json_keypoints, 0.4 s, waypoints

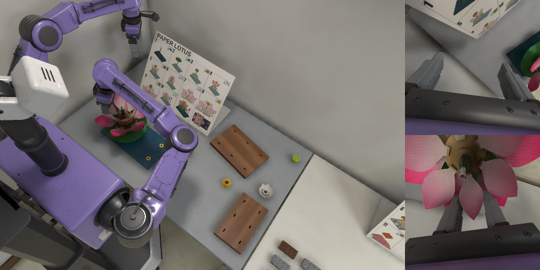R 349 183 188, -7 18 -98, -88 -47 -3, 38. L 620 276 258, 0 0 -100, -80 -59 0, 94. Base. Camera -4 -458 1085, 46 26 -85, 59 -80 7
{"right": {"points": [357.0, 161.2, 305.3, 374.3, 197.0, 188.4, 323.4, 169.7, 186.8]}, "left": {"points": [620.2, 276.0, 378.1, 573.8, 242.2, 258.3, 665.5, 309.9, 257.9]}, "base": [0.0, 0.0, 0.000]}

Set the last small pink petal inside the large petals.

{"right": {"points": [356.8, 161.0, 303.2, 373.2, 196.8, 186.3, 323.4, 168.8, 184.7]}, "left": {"points": [620.2, 276.2, 378.1, 573.7, 242.3, 258.3, 665.5, 310.1, 257.9]}, "base": [-0.1, 0.0, 0.000]}
